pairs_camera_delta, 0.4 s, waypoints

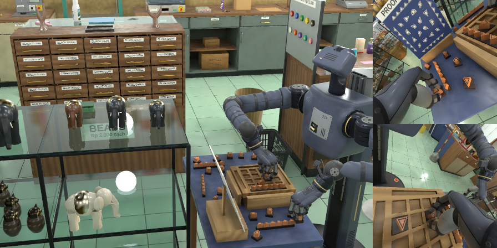R 346 220 1872, -2 92 39, 85 23 -48, 16, tips 16 27 124, 25 59 125, 6 56 125, -10 42 56, -22 42 51. L 424 344 1646, -1 91 41, 99 -5 14, 9, tips 15 -34 124, 24 -58 125, 7 -58 125, -10 -41 58, -21 -40 52. Camera 1828, 0 -91 -41

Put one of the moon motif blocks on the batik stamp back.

R: position x=-5 y=-31 z=+7 rotation rx=+0.0 ry=-3.0 rz=-1.4 grip=+10 thumb thumb_x=+0 thumb_y=-1 thumb_z=+0 index index_x=-1 index_y=+8 index_z=+0 middle middle_x=+0 middle_y=+11 middle_z=+0 ring ring_x=+0 ring_y=-1 ring_z=+6 little little_x=+0 little_y=-2 little_z=+6 | L: position x=-37 y=-46 z=+44 rotation rx=+0.0 ry=+0.1 rz=-0.1 grip=-9 thumb thumb_x=+1 thumb_y=-8 thumb_z=-2 index index_x=-1 index_y=+4 index_z=-1 middle middle_x=+0 middle_y=+4 middle_z=-2 ring ring_x=+0 ring_y=-2 ring_z=-1 little little_x=+0 little_y=-2 little_z=-1
